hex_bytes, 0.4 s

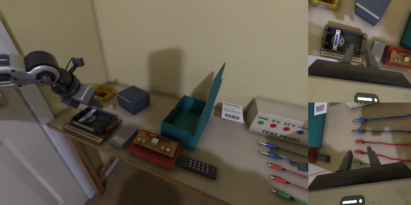R 414 362 199, -18 80 57, 96 28 -9, 42. L -211 309 407, 20 86 46, 91 0 -41, 33. Base. Head 26 36. Camera 446, 0 59 81, 100 0 0

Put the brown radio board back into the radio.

8008008008008008009E88CEC667C47F980F7FAB3C800800800800800
